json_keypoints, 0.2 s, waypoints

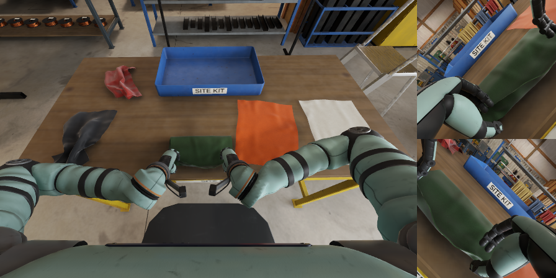R 317 -55 33, 17 8 -98, 98 8 17, 24, tips 13 21 104, 18 58 106, 4 58 105. L 312 115 32, 16 -5 -99, -98 7 -17, 24, tips 13 -21 104, 18 -58 105, 4 -58 105. Base. Head 0 55. Camera 98 0 557, 52 0 -86, 0 -100 0
{"right": {"points": [297.0, -64.7, 151.2, 295.2, -56.4, 29.4, 338.6, -52.8, 37.1], "thumb": [12.8, 20.9, 104.4], "index": [17.8, 58.0, 105.6], "middle": [3.6, 57.6, 105.4]}, "left": {"points": [292.2, 121.0, 150.5, 290.0, 116.5, 28.6, 333.6, 113.3, 36.0], "thumb": [12.5, -20.8, 104.4], "index": [17.6, -57.5, 105.1], "middle": [3.8, -58.0, 105.0]}, "base": [0.0, 0.0, 0.000], "head": [0.000, 0.959]}

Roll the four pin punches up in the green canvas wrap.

{"right": {"points": [298.4, -65.0, 153.1, 295.0, -56.9, 31.4, 338.4, -53.2, 38.4], "thumb": [12.7, 21.0, 104.6], "index": [18.0, 58.7, 104.7], "middle": [3.6, 57.7, 104.6]}, "left": {"points": [294.1, 121.1, 153.1, 289.8, 116.7, 31.2, 333.3, 113.3, 37.8], "thumb": [12.5, -21.0, 104.4], "index": [17.7, -57.2, 105.0], "middle": [3.3, -58.4, 105.1]}, "base": [0.0, 0.2, 0.000]}
